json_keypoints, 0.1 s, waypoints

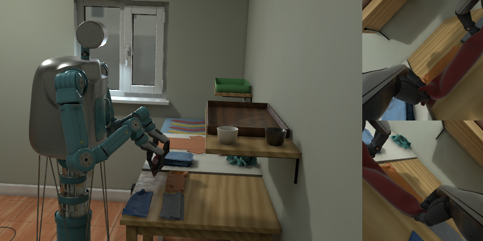R 395 -95 92, 0 0 -100, 100 5 0, 0, tips 15 38 125, 21 50 125, 7 48 126. L 399 110 93, 0 0 -100, -100 9 0, 0, tips 15 -38 125, 22 -50 126, 3 -48 124. Base. Camera 572 -1958 710, -4 98 -21, 100 5 4
{"right": {"points": [394.6, -95.4, 211.9, 384.9, -95.9, 91.9, 404.8, -94.9, 91.9], "thumb": [15.5, 37.5, 124.8], "index": [21.1, 49.7, 125.4], "middle": [6.8, 47.7, 125.9]}, "left": {"points": [398.9, 110.0, 212.9, 389.3, 111.0, 92.9, 409.2, 109.3, 92.9], "thumb": [14.6, -38.1, 125.2], "index": [21.8, -50.0, 125.6], "middle": [3.1, -47.8, 124.1]}, "base": [0.0, 0.0, 0.000]}

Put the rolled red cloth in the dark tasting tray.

{"right": {"points": [394.6, -95.4, 213.9, 384.9, -95.9, 93.9, 404.8, -94.9, 93.9], "thumb": [18.0, 65.7, 112.7], "index": [19.0, 31.3, 116.6], "middle": [5.3, 38.7, 121.0]}, "left": {"points": [398.2, 110.2, 212.9, 389.3, 111.0, 92.8, 409.2, 109.3, 93.0], "thumb": [17.8, -68.4, 111.6], "index": [19.2, -31.2, 116.2], "middle": [4.4, -41.7, 120.6]}, "base": [13.7, -0.6, 0.000]}
